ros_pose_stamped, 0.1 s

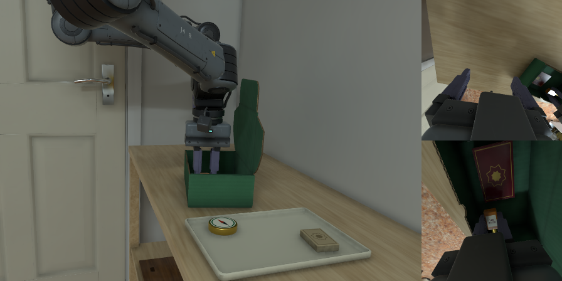R 356 -90 47, 0 0 -100, 97 -25 0, 25. L 454 211 169, 0 0 -100, 0 -100 0, 94. Camera 81 -801 283, 36 91 -20, 93 -36 5
right_pose: {position: {x: 0.3559, y: -0.0897, z: 0.0473}, orientation: {x: 0.792, y: 0.611, z: -0.001, w: 0.001}}
right_gripper: {position: 0.0251}
left_pose: {position: {x: 0.4539, y: 0.2115, z: 0.1694}, orientation: {x: -1.000, y: 0.000, z: 0.000, w: 0.000}}
left_gripper: {position: 0.0940}

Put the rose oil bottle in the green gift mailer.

right_pose: {position: {x: 0.3561, y: -0.0902, z: 0.0240}, orientation: {x: 0.792, y: 0.611, z: 0.001, w: 0.001}}
right_gripper: {position: 0.0190}
left_pose: {position: {x: 0.4539, y: 0.2115, z: 0.1694}, orientation: {x: -1.000, y: -0.001, z: 0.000, w: 0.000}}
